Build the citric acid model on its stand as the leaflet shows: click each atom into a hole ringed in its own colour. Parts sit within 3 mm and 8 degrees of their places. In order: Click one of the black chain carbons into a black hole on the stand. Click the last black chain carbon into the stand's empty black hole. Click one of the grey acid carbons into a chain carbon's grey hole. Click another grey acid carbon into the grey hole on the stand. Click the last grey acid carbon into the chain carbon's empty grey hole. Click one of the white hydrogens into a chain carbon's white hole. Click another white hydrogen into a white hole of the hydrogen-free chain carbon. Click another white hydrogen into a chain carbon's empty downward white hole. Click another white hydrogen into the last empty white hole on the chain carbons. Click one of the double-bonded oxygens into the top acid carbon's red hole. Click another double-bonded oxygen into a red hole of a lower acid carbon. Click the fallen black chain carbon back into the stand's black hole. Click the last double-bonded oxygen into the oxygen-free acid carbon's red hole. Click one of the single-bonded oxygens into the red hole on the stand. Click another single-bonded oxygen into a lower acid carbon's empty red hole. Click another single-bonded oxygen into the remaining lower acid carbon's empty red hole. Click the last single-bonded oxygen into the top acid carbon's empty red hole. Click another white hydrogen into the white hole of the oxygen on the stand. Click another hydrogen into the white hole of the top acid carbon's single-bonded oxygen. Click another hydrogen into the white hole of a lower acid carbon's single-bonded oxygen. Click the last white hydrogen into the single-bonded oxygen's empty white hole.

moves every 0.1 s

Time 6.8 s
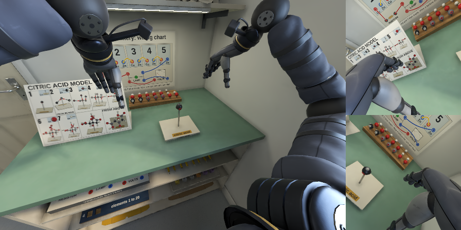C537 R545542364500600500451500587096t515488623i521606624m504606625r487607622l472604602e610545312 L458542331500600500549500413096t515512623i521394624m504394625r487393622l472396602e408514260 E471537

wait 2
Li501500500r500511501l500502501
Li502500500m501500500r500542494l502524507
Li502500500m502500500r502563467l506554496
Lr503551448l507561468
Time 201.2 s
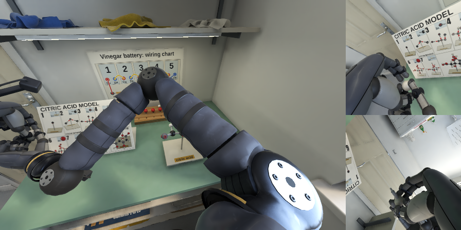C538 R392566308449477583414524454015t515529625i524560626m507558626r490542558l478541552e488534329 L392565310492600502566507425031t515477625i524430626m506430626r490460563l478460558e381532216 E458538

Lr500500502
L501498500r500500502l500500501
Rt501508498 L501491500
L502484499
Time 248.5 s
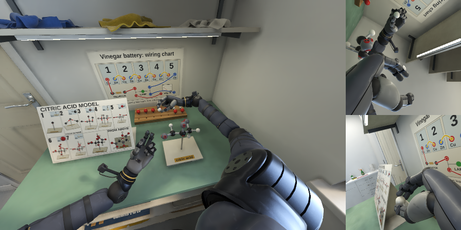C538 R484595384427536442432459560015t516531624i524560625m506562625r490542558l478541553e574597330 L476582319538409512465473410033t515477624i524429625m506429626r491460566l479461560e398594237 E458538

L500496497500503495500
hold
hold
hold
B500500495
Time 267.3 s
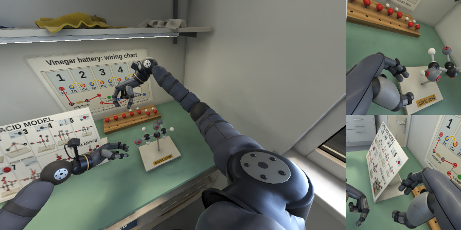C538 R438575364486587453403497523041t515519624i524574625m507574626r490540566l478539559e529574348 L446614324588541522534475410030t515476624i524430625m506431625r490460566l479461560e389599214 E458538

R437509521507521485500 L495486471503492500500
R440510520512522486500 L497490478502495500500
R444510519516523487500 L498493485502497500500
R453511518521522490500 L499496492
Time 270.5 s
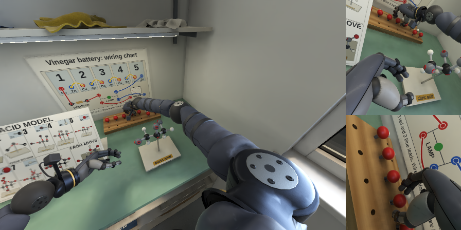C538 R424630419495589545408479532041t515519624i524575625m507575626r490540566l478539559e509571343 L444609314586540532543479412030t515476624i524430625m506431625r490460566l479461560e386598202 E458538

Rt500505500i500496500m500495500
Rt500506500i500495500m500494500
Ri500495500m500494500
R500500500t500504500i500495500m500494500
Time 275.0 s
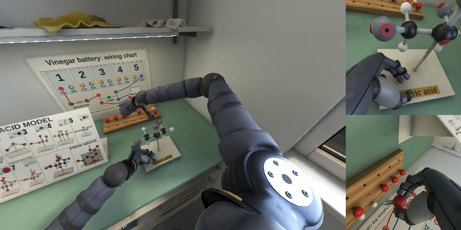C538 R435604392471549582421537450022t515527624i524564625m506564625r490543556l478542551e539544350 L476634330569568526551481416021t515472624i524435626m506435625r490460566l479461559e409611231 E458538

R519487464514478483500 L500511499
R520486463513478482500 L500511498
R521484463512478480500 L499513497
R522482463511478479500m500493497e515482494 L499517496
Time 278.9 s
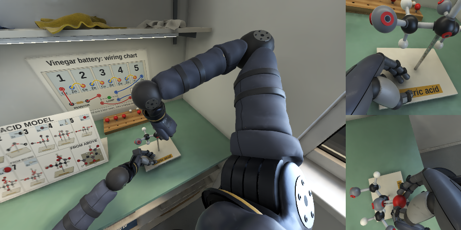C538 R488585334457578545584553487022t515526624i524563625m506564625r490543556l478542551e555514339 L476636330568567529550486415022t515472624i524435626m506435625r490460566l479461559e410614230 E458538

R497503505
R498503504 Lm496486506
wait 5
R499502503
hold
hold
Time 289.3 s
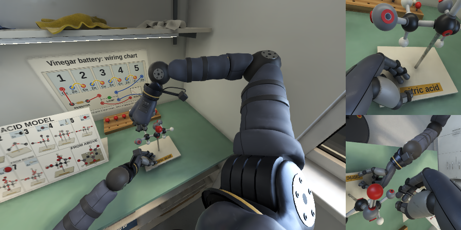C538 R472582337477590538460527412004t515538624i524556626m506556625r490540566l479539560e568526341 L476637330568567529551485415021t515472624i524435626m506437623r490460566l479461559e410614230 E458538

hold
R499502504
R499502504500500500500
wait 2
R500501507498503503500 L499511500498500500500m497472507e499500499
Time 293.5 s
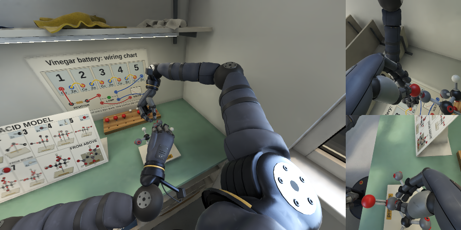C538 R477586351541575447409536480004t515538624i524556626m506556625r490540566l479539560e549536348 L490583326473535590448573456004t515463624i524443626m506443625r490460566l478461560e411590253 E458538

R504508494 L497503504
R505508494 L497504505
R504506496 L497504505
R502504498 L497504504
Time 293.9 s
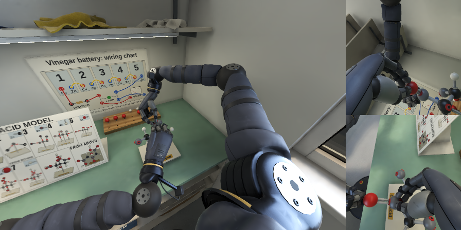C538 R479589349541575447409536480004t515538625i524556626m506556625r490540566l479539560e552537348 L488584328473535590448573456004t515463624i524443626m506443625r490460566l478461560e411591252 E458538

L498502503
Rt499500500
hold
Rm500501501
hold
L500501501
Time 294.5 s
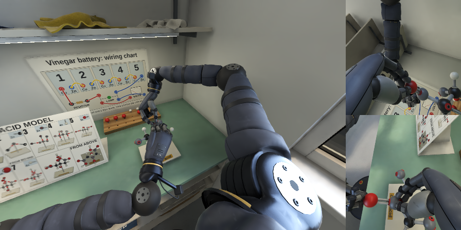C538 R479589349541575447409536480004t516537625i524556626m506556625r490540566l479539560e552537348 L488585329473535590448573456004t515463624i524443626m506443625r490460566l478461560e410591252 E458538

R502503498 L498502503498500501500
R503504498 L497502504497501502500
R503505497 L495503506496501503500
R504506497t498500500m500501502 L495504508496501503500m500501501
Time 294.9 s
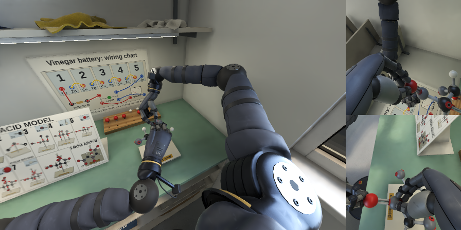C538 R479589349540575448408535481004t516537625i524556626m506555624r490540566l479539560e552537348 L487585329473537589445570455004t515463624i524443626m506444624r490460566l478461560e409589253 E458538

R504506497t498500499 L496505507
Rm501502502
Rm501503503 Lt499500500
Li500501499m501499502
L496506507
R505507497t500505499i499497499m500500501l500500499 L495507508i499502500m501499503
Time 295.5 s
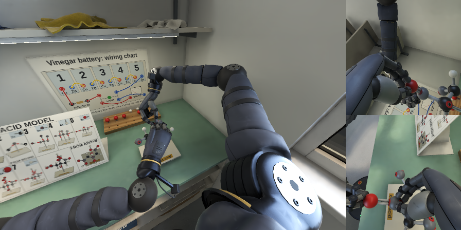C538 R479589349540576448408535481005t515536624i524556626m506555624r490540566l479539560e553537349 L487584330474537589444570455004t515463625i524443625m506445624r490460566l478461560e409588253 E458538

R506509496t501512496i499494497m500496498r500500497l501500497 L494508509t500499500
R506510496t502518493i498491496m500493497 L494509510m501498503
R507512495t501515495i499493498m500495499r500500497l501501497 L493510511498499500500
Rt500509497i499496499m500497500r500500497l500500497 Lm500497503
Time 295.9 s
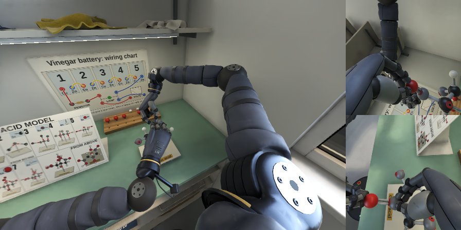C538 R479589350539576448408535481002t516537624i524554625m506555623r491540563l479539557e553538349 L487584330475536590444570456004t515463625i524443626m507445624r490460566l478461560e408588253 E458538

Rt500505499i499498500m500498501l500501498
Rr499501499 Li500502499m500497504
Rl500501500 Lt500498499m501496504
Rt500506498 L493509512
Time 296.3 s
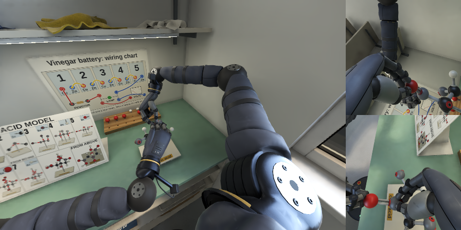C538 R479589350539576448408535481003t516537624i523554625m506555623r490541561l479540555e553538349 L487584330475536590444570456004t515463625i524444626m506445624r490460566l478461560e408588253 E458538

R508513495i500498499 L491510514e497497500
R508514495 L490512515m501495504
Rm500499501
Lm500494505
R508514495 L491512515i499502499
Rl500500501
Rr500500501 L491511514m501493505
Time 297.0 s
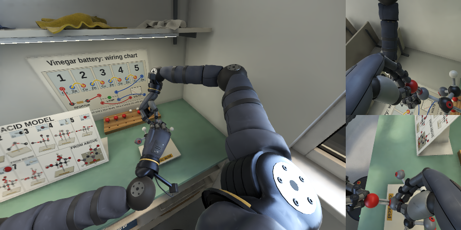C538 R479589350539576449408535482003t515536624i524554625m506555623r490541561l478540555e553538349 L487584331475536590444570456003t515463624i524443625m506445624r490460566l478461560e407587253 E458538

R507512496 L492509512
R505510497 L494507510
R504508497 L496505507t501499500i499503499m501493506
R503506498 L497503505
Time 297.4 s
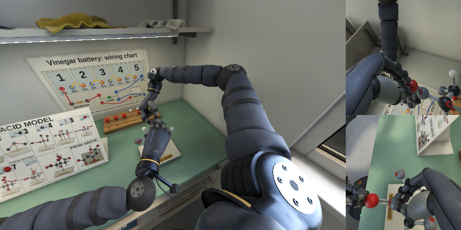C538 R478589349540576448408535481003t516536624i524554625m506555623r490541562l478540556e552537349 L487584330474537589444570455004t515462624i524443625m506443626r490460566l478461560e408587253 E458538

R502504499 L499502503t500501500i499504499
R501502499 L501500500m500498501
R501502499 Lm499504496
Lm499505495
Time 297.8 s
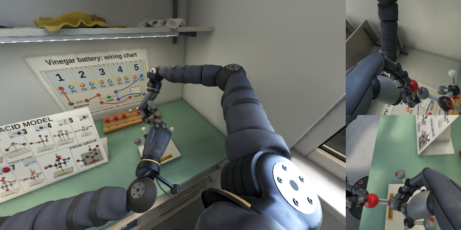C538 R478588349541575448409536480000t516539623i523553625m506555624r490541562l478540556e552537348 L487584329473538589445569454006t515463624i523444625m507439629r490460566l478461560e408587252 E458538

L499500500i500503499
Lm500502499
R501502499
R500499501
R499497502r500500499
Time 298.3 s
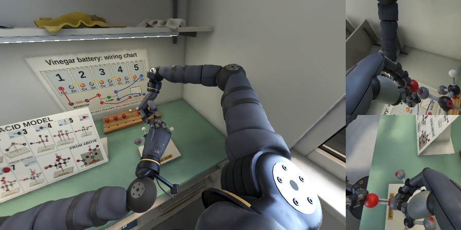C538 R478588349541575447409536480000t516541623i523553625m506556625r490541562l478540556e552537348 L487584329473538589445569454004t515463624i524444625m506444625r490460566l478461560e408587252 E458538

R499497502t500504499i500498499l501500499 Li499502500
Ri500499499m500497498r500500497l501501498
Rt499495502i500504501m500502501r500501503l500500502
Ri500504501
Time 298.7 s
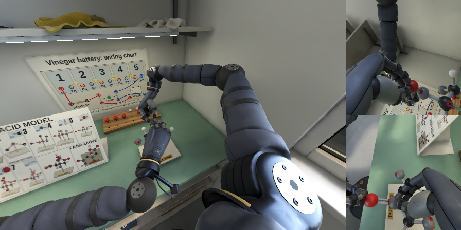C538 R478587350541575447409536480000t515542623i524553624m506554624r490541561l479541555e551537348 L487584329473538589445569454003t515463624i523445626m506444625r490460566l478461560e408587252 E458538

R499500501 L500500499i500501499
R497495505501501500500r500500502l500500501 L502497493
R495491509503502501500r500499501l500500501 L504494486e502497502
R497491513508505503500 L505494485i500499501
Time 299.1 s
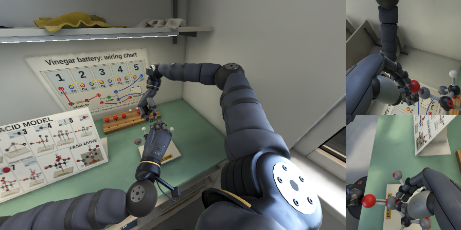C538 R477586352540576448408536482004t515537624i524556625m506556625r490541565l478540558e550536348 L488582326473538588445569453003t515463624i523446625m506444625r490460566l478461560e408587252 E458538

R502495516513509504500t500496500i500504500m500505500r500499501l501499501 L505495488i500498501
R508499523517512505500t500487500i500513500m500513500e525491493 L506496493501500500500
R511503529520514505500t500482500i500518500m500518500 L506498498501499500500
R512507532521515505500
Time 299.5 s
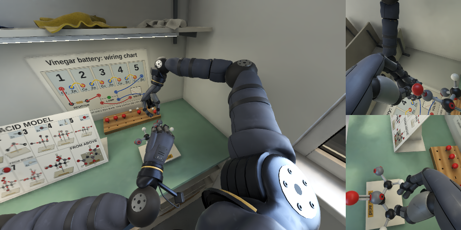C538 R479585362527589463405531506027t515526624i524568625m506568625r490540566l479539559e560533345 L490581323473537589445569454004t515463624i523444626m506444625r490460566l478461560e410587254 E458538

R513511534521516505500i500507500 L499500500
R513512536521516505500 L497500498
R512513535521516505500 L498499497499501500500
R511512533519514504500e519513495 L499499497
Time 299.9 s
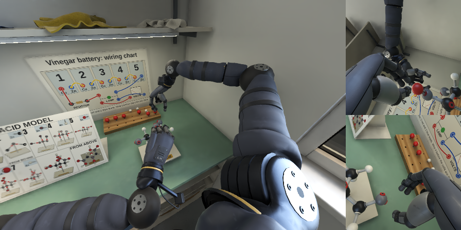C538 R484591378513598487408517536042t514518624i524575625m506575625r490540566l479539559e571536342 L489581322473538588445569453004t515463624i523444626m506444625r490460566l478461560e409587253 E458538

R510512531517513503500e515512496 L499499498
R508511526514511503500 L499500499
R507509521511509502500
R505506515508506501500
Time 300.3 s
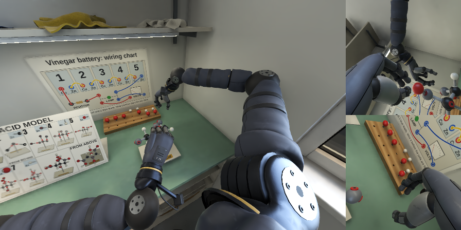C538 R488596391509599506416504553042t514518624i524575625m506575625r490540566l479539559e576540341 L489581322473538588445569453004t515463624i523444626m506444625r490460566l478461560e409587253 E458538

R503504510505504501500e503508500
R501502505503502501500
R501501502501501500500
hold
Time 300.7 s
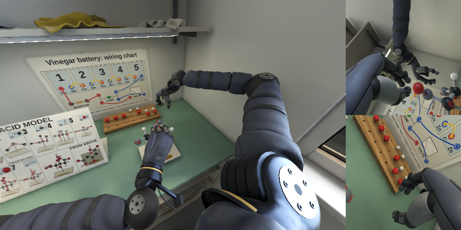C538 R488596394508599511418500557042t514518624i524575625m506575625r490540566l479539559e577542341 L489581322473538588445569453004t515463624i523444626m506444625r490460566l478461560e409587253 E458538

hold
B500500501
B500500510
B500500527
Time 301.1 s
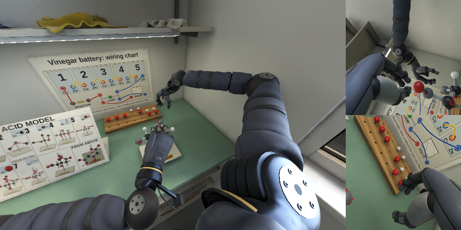C538 R488596394508599511418500557042t514518624i524575625m506575625r490540566l479539559e578542340 L489581322473538588445569453004t515463624i523444626m506444625r490460566l478461560e409587254 E458538

R498500499 L498500500 B500500546
R496500498 B500500558
B500500561
R498499499 L499500499 B500500557
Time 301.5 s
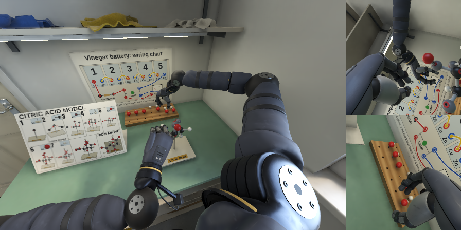C538 R488597393508599511418501557042t514518624i524575625m506575625r490540566l479539559e580542340 L489581322473538588445569453004t515463624i523444626m506444625r490460566l478461560e410587255 E458538

L501500499 B500500546
R502500500 B500500529
R503500501 L502500500
R504500501
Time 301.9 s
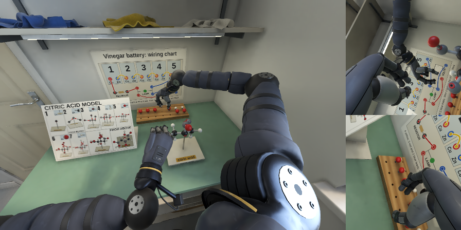C538 R488596394508599511418501557042t514518624i524575625m506575625r490540566l479539559e577542341 L489581322473538588445569453004t515463624i523444626m506444625r490460566l478461560e409587253 E458538

R503500500
hold
hold
hold
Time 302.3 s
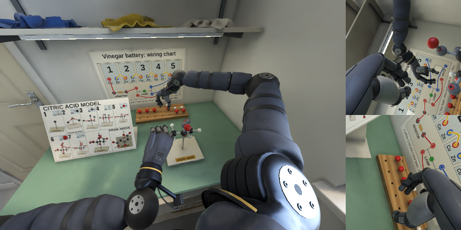C538 R488596394508599511418500557042t514518624i524575625m506575625r490540566l479539559e577542341 L489581322473538588445569453004t515463624i523444626m506444625r490460566l478461560e409587253 E458538

hold
hold
R500503507501504500500
R500506516502510499500
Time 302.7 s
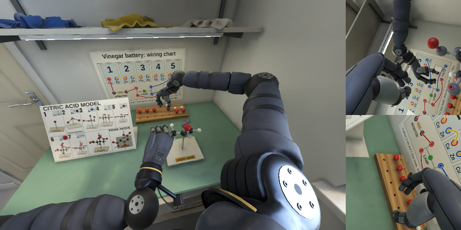C538 R488597396509599511420500560042t514518624i524575625m506575625r490540566l479539559e576542341 L489581322473538588445569453004t515463624i523444626m506444625r490460566l478461560e408587253 E458538

R499510527503516499500
R499513536505521499500
R500517542507525500500
R500518545508528500500
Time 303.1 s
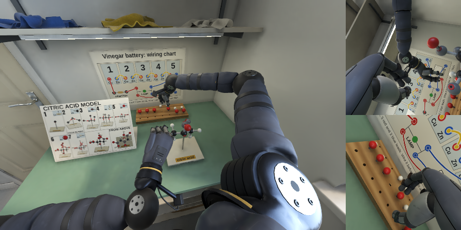C538 R489602409513598514440497580042t514518624i524575625m506575625r490540566l479539559e567541345 L489581322473538588445569453004t515463624i523444626m506444625r490460566l478461560e409587253 E458538

R500519545508529500500
R500520542509529500500
R500520537510527501500
R501518531509524501500
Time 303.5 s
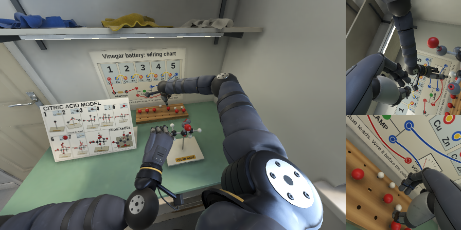C538 R489611427519596519477486596042t514518624i524575625m506575625r490540566l479539559e549545350 L489581322473538588445569453004t515463624i523444626m506444625r490460566l478461560e409587253 E458538

R502516523508520501500
R502515517507516501500
R501512511505512501500
R501508506504508500500
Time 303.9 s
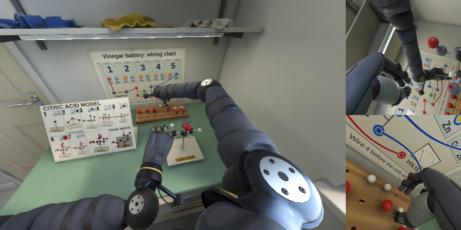C538 R490618436523595522502477597042t514518624i524575625m506575625r490540566l479539559e537551351 L489581322473538588445569453004t515463624i523444626m506444625r490460566l478461560e409587253 E458538

R500504502
hold
hold
hold
hold
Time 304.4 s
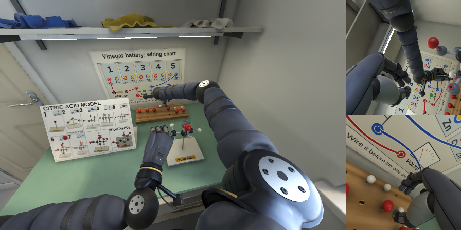C538 R490619436524594524505475597042t514518624i524575625m506575625r490540566l479539559e535552351 L489581322473538588445569453004t515463624i523444626m506444625r490460566l478461560e409587253 E458538

R501509501500505500500
R502517501501509501500
R502520501501507501500
R502517502500504500500
